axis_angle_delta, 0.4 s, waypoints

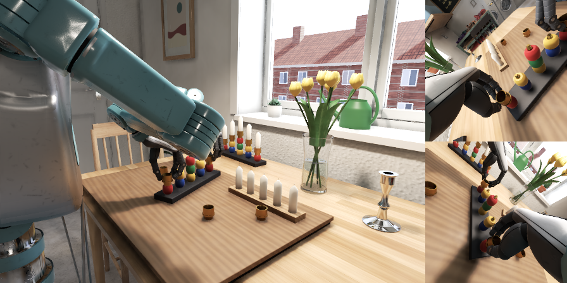R 384 -21 97, 0 0 -100, 96 -28 0, 24, tips 11 26 124, 24 61 124, 7 68 125. L 606 54 99, 1 0 -100, -16 99 0, 13, tips 6 -34 122, 24 -66 126, 6 -58 123. Base. Camera 19 -706 374, 60 77 -23, 79 -62 0

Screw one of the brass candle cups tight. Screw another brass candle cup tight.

right position: 0.0 0.1 0.0; rotation: -0.01 0.00 1.00 24.7; gripper: 3.6; thumb: 0.5 -0.6 0.0; index: 0.0 0.9 0.1; middle: 0.0 0.4 0.0
left position: -0.2 0.0 -0.2; rotation: 0.00 0.03 1.00 24.1; gripper: 3.7; thumb: 1.1 1.6 0.2; index: 0.0 -0.6 -0.1; middle: 0.0 -1.3 0.1
